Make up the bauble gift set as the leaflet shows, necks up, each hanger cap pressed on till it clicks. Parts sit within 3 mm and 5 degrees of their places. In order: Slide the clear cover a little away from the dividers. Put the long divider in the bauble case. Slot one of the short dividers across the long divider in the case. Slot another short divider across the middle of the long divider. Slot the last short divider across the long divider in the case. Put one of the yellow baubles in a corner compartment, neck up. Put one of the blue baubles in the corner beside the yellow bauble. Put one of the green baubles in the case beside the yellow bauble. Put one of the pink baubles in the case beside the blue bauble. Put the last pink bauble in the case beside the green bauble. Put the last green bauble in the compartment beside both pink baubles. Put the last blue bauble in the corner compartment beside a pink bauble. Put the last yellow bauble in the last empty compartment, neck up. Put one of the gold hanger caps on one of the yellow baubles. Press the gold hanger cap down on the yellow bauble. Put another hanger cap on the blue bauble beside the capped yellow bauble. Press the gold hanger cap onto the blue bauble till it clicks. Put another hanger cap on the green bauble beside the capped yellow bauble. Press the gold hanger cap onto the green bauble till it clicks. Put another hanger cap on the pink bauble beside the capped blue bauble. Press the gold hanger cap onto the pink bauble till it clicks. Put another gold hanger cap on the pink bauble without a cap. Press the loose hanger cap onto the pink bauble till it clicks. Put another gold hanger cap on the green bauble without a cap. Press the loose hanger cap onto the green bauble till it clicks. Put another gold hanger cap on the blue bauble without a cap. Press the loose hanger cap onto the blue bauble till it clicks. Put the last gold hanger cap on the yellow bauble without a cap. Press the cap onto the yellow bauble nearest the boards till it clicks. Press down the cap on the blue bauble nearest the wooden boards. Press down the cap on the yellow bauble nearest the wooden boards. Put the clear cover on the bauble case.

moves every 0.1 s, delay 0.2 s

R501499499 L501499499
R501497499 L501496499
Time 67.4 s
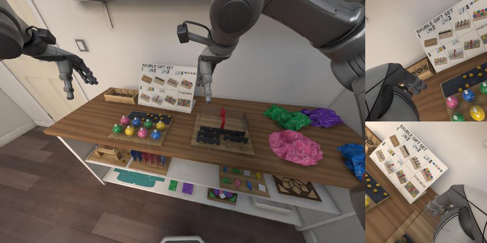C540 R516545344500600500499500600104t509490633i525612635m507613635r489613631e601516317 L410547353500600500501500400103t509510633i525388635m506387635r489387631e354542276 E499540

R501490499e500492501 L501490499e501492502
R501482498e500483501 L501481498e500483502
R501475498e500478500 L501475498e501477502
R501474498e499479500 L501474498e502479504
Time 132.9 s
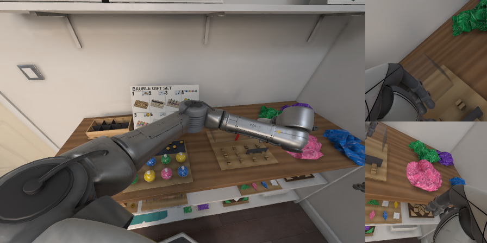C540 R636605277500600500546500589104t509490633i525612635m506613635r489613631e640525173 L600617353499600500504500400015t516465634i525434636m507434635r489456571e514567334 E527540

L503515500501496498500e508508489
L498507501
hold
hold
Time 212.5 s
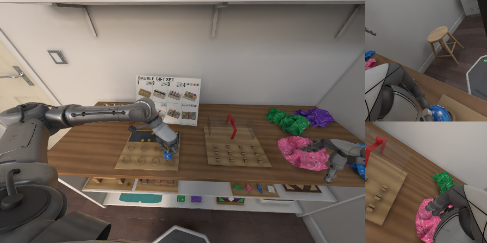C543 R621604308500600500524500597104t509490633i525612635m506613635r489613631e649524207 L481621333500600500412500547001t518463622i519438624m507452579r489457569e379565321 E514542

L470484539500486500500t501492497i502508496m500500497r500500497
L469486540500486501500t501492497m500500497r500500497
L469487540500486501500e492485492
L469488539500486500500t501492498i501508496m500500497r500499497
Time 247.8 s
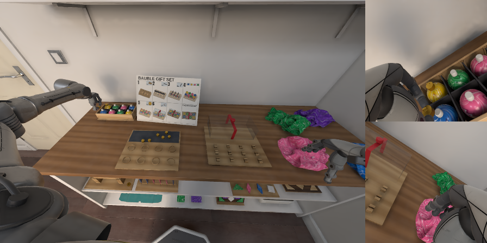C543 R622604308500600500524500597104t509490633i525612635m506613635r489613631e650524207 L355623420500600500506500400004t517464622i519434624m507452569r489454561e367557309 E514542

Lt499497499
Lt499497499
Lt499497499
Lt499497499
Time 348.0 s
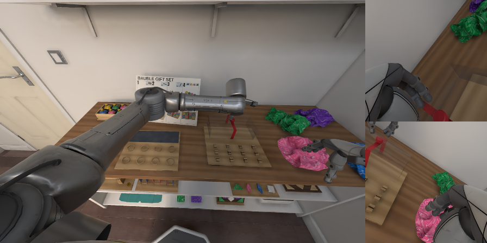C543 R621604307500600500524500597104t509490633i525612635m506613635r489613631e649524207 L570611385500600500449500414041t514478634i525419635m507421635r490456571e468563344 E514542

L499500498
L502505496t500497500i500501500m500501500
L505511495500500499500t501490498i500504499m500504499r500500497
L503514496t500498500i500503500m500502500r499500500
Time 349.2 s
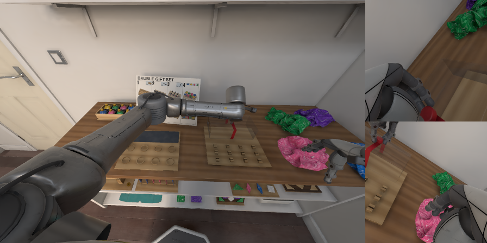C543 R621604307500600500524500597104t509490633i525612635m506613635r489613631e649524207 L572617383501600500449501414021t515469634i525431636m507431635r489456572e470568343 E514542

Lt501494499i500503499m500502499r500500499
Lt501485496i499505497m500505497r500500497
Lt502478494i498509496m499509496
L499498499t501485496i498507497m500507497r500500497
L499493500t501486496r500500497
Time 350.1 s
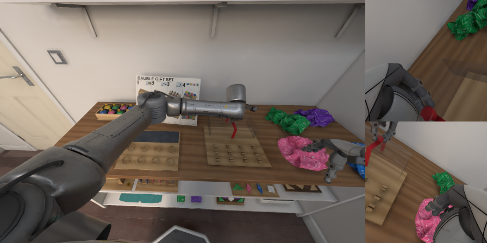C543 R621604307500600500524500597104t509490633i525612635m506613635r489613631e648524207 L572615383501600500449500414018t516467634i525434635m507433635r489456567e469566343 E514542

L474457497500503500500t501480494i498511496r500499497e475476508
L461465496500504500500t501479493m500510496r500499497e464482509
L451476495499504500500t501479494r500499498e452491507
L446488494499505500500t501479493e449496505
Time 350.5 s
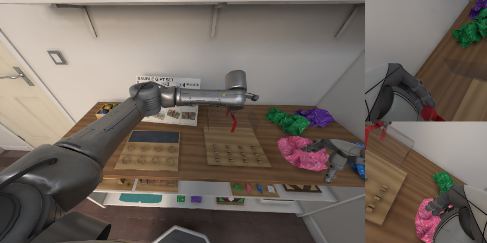C543 R621604307500600500524500597104t509490633i525612635m506613635r489613631e648524207 L566600383501600501447501415017t516467634i526434635m506433635r489456563e463558345 E514542

L445495494499506501500t501479493r500498499e447500501
L444499494499506501500t501479493e445502497
L444499494499505500500t501479493e445499494
L444500494499505500500t501479493
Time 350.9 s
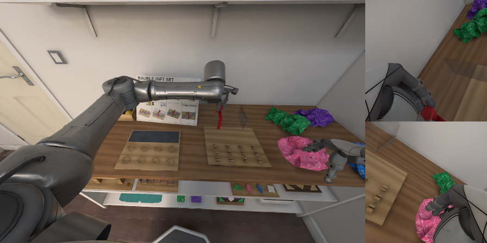C543 R621604307500600500524500597104t509490633i525612635m506613635r489613631e649524207 L544594380501600501441501419017t516467634i526434635m507433635r489454561e440556347 E514542

L443501494499505501500t501479493
L444499494499505501500t501479493
L444500494499506501500t501479493
L444500494499506500500t500479493
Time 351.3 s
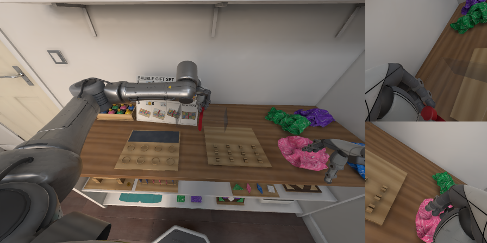C543 R621604307500600500524500597104t509490633i525612635m506613635r489613631e649524207 L518594378501600501434501425017t516467634i526434635m507433635r489453560e410555341 E514542

L443500494499505500500t500479493e449488473
L444499494500505500500t500479493
L444499494500505501500t500479493
L444499496499505501500t500479493
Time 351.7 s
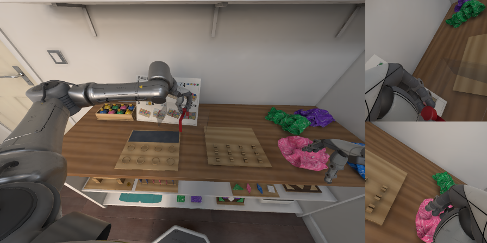C543 R621603307500600500524500597104t509490633i525612635m506613635r489613631e649524207 L497594376501600500429501430017t516467634i526434635m507433635r489453560e393552333 E514542

L444499498499504500500t500479493
L444498499499503500500t500479493
L444497501499503500500t500479493
L444496503t500479493
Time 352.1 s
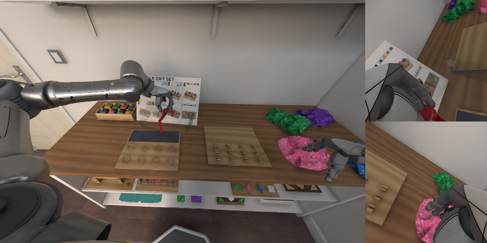C543 R621603307500600500524500597104t509490633i525612635m506613635r489613631e649524207 L474593374501600501424501435017t516467634i526434635m507433635r489453560e375546317 E514542

L445495504500501500500t500479493e481478468
L445494506t500479493
L446494507500500501500t500479493
L446495507t500479493
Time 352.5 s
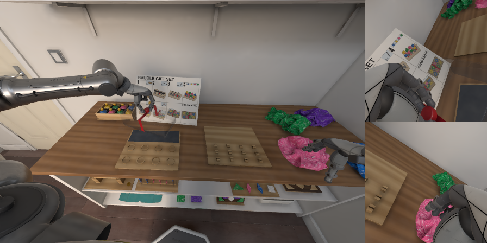C543 R622603308500600500524500597104t509490633i525612635m506613635r489613631e649524207 L450593375501600500422501437017t516467634i526434635m507433635r489453560e363537301 E514542

L446494508t500479493i498510497
L446493508t500479493
L447493507t500479493
L447494507t500479493
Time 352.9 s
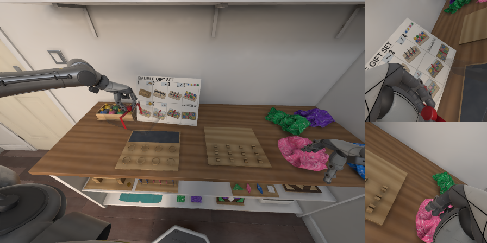C543 R622604308500600500524500597104t509490633i525612635m506613635r489613631e649525208 L427591379501600500422501437017t516467634i526434635m507433635r489453560e359531291 E514542

L446493508t500479493
L447494509t500479493
L448495512500498501500t499479493
L452497521500496501500t499479493
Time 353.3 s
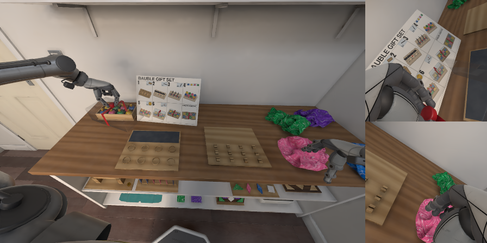C543 R622604308500600500524500597104t509490633i525612635m506613635r489613631e650525208 L400589383501600500422501437017t516467634i526434635m507433635r489453560e358528285 E514542

L459498531500494501500t499479493
L473501541500491501500t499479493e512521536
L485504548500489501500t499479493e518522543
L497506552500487501500t499479493e524521546
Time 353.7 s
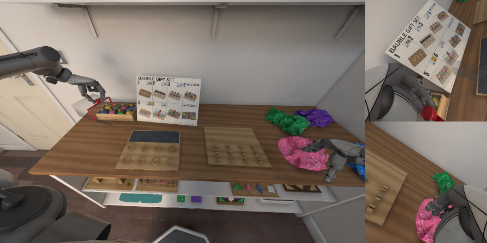C543 R622604308500600500524500597104t509490633i525612635m506613635r489613631e650525208 L383588392501600500425501434017t516467634i526434635m507433635r489453560e359532291 E514542

L504508552500487501500t499479493e530518546
L508510550501487502500t499479493
L508512544501488502500t499479493
L506514529501492502500t499479493
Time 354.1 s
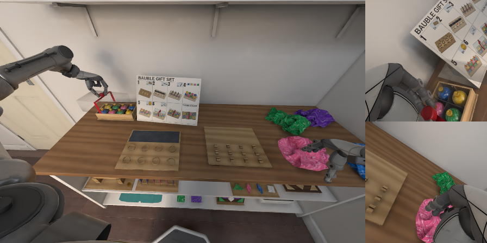C543 R622603307500600500524500597104t509490633i525612635m506613635r489613631e650524207 L379592416502600499440500420017t516467634i526434635m507433635r489453560e372542314 E514542

L504512515501496501500t499479493
L502506505502498501500t499479493
Lt499479493
Lt499479493
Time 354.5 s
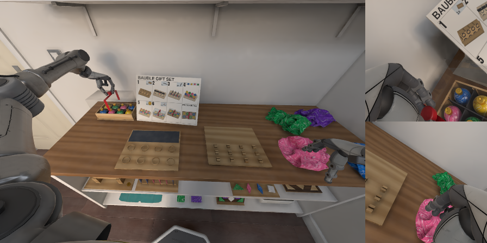C543 R621603307500600500524500597104t509490633i525612635m506613635r489613631e649524207 L380598427501600499448500415017t516467634i526434635m507433635r489453560e379546321 E514542

Lt499479493
Lt499479493
Lt499479493
L502498499t499479493
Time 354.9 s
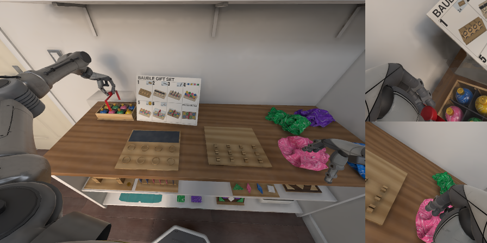C543 R622603307500600500524500597104t509490633i525612635m506613635r489613631e649524207 L381598428501600500448500414017t516467634i526434635m507433635r489453560e379547321 E514542

L502497498t499479493
L502497498t499479493
Lt499479493
Lt498479493
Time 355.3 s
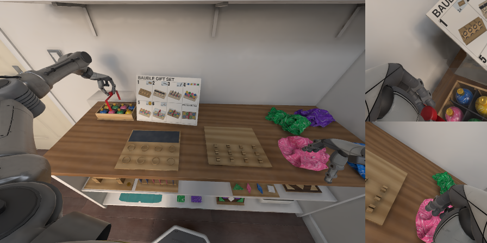C543 R622603307500600500524500597104t509490633i525612635m506613635r489613631e649524207 L381598428500600500448500414017t516467634i526434635m507433635r489453560e378546321 E514542

Lt498479493
L501502498t498479493
L501509498501499500500t498479492m499511495
L501513498502499500500t498479492
L500513498t498479493
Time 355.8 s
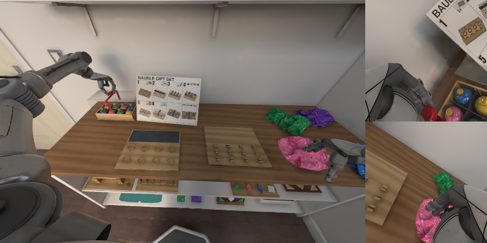C543 R622603307500600500524500597104t509490633i525612635m506613635r489613631e649524207 L381599428500600500448500414017t516467634i526434635m507433635r489453560e378547321 E514542

L500511498t498479493
L501509499t498479493
L501510499t498479493
L501512498t498479493
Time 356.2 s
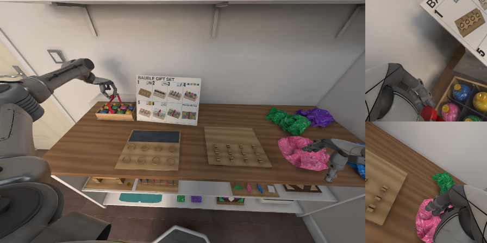C543 R622603307500600500524500597104t509490633i525612635m506613635r489613631e649524207 L381605428500600502449502414016t516467634i526434635m506433635r489453560e377550320 E514542

L501514498t498479493
L500516498t498479493
L500515498t498479493
L500511499t497479493
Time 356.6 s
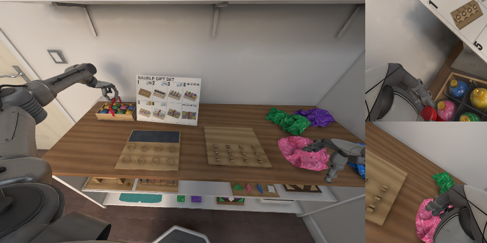C543 R622603307500600500524500597104t509490633i525612635m506613635r489613631e649524207 L381611428501600502449502414016t516467634i526434635m506433635r489453560e377553320 E514542

L501506499t497479493
L501502498t497479493
Lt497479493
Lt497479493
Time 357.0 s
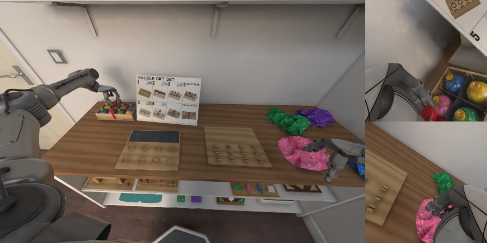C543 R622603307500600500524500597104t509490633i525612635m506613635r489613631e649524207 L381617428501600502449502414016t516467634i526434635m506434635r489453560e378556320 E514542

Lt497479493
Lt498489497i499505499m500505498
Lt500501500i500501500m500501500
Li500499500m500499500
hold
Lt500500499i500499500m500499500
Lt500501500i500499500m500499500
Lt499505500i500495500m500495500
Lt499507500i499490499m500491499r500502505
Li499492500m500492500
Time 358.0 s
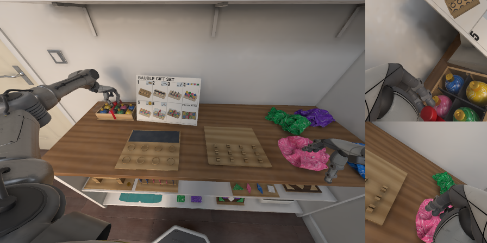C543 R622603307500600500524500597104t509490633i525612635m506613635r489613631e649524207 L381617428500600502449502414023t515470634i527431636m506430635r489453560e378556320 E514542

Lt500503500m500496500r500501506
Lr500501506
Lr500501505
L501495499r500501504
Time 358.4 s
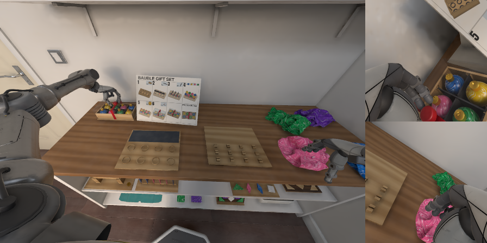C543 R622603307500600500524500597104t509490633i525612635m506613635r489613631e649524207 L381617428500600502449502414036t514476634i526423636m506423635r489455566e378556320 E514542

L501486499r500501502
L494477496t499503500i500496499m501496500e499488500
L483472492t499507500i500493500m501493500e497485498
L469473488t498510500i500490500m500490500
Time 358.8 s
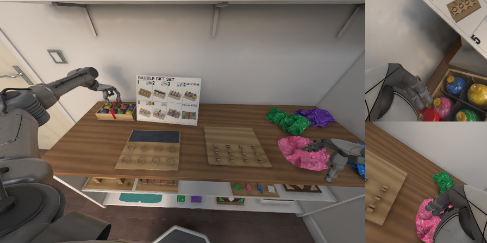C543 R622603307500600500524500597104t509490633i525612635m506613635r489613631e649524207 L381614428501600502449502414036t514476634i526423636m506423635r489456571e377555320 E514542

L458479484t499509500i500492500m500492500
L453483482
L453487482
L460490485
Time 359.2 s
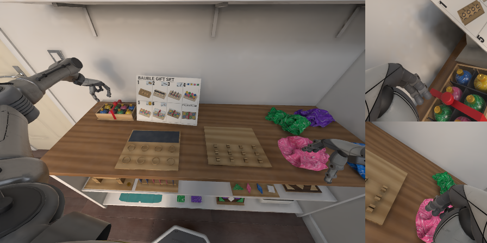C543 R622603307500600500524500597104t509490633i525612635m506613635r489613631e649524207 L366604422500600502449502414057t513486634i526413635m507412635r489457571e375549318 E514542

L472493489
L485495493
hold
L500498498
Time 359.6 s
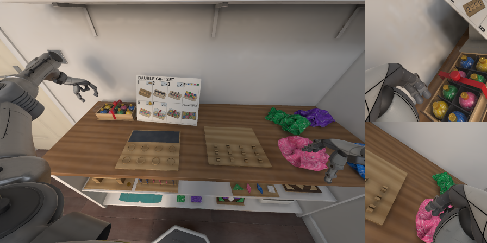C543 R622603308500600500524500597104t509490633i525612635m506613635r489613631e650524207 L351600417501600502449503414059t512487634i526412635m507412635r489457571e377548320 E514542

hold
hold
hold
hold
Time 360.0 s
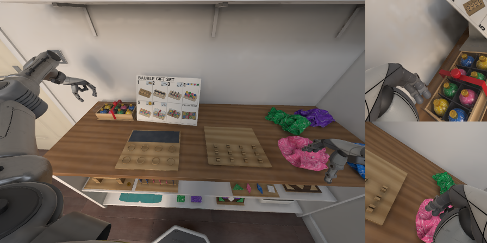C543 R622603307500600500524500597104t509490633i525612635m506613635r489613631e649524207 L350600417501600502449502414059t512487634i526412635m507412635r489457571e379548322 E514542

hold
hold
hold
hold
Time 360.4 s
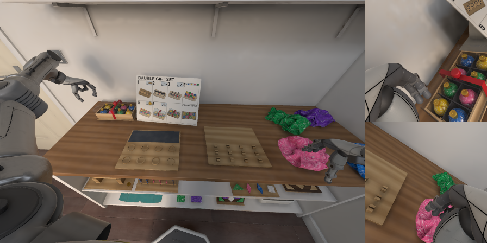C543 R622603307500600500524500597104t509490633i525612635m506613635r489613631e649524207 L350600417501600502449502414059t512487634i526412635m507412635r489457571e379548322 E514542

hold
hold
hold
hold
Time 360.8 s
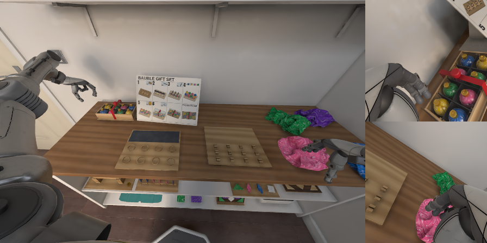C543 R622603307500600500524500597104t509490633i525612635m506613635r489613631e649524207 L350600417501600502449502414059t512487634i526412635m507412635r489457571e379548322 E514542

done
